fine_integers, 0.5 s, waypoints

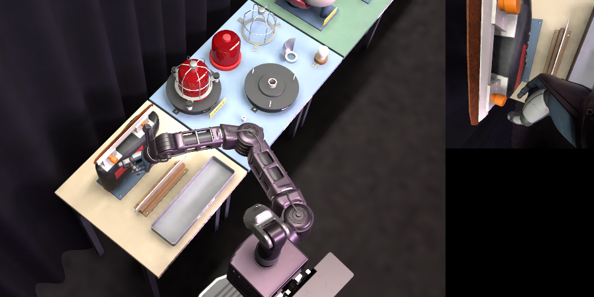R 611 65 240, 46 84 -28, 5 -34 -94, 19, tips 13 17 105, 13 62 105, 5 37 63, -8 34 56, -18 33 50. Base. Camera -134 424 1922, 30 -34 -89, -69 -72 4
61071,6483,24045,-18657,2779,-4890,1911,1262,1739,10477,1288,6161,10506,521,3659,6293,-833,3378,5587,-1817,3259,5045,0,0,0

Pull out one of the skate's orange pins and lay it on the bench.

64789,7130,24017,-18640,2809,-5034,1863,1228,1763,10480,1280,6181,10508,518,3661,6304,-836,3378,5594,-1798,3261,5054,-9,-19,-1
